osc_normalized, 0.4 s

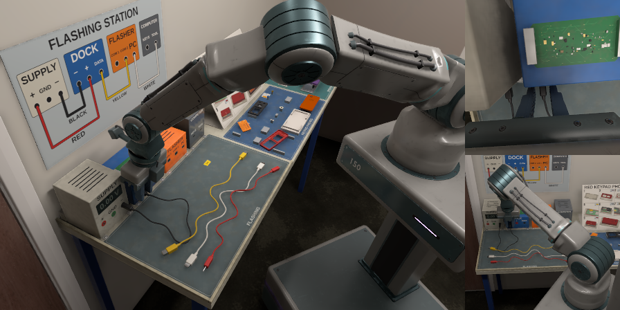R 625 -285 45, 9 -13 -99, -80 -60 0, 22. Base. Camera 718 324 666, -37 -67 -64, -89 45 5

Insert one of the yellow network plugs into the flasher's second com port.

[-0.069, 0.039, 0.156, 0.000, 0.001, -0.063, 0.60, 0.000, 0.000, 0.000]
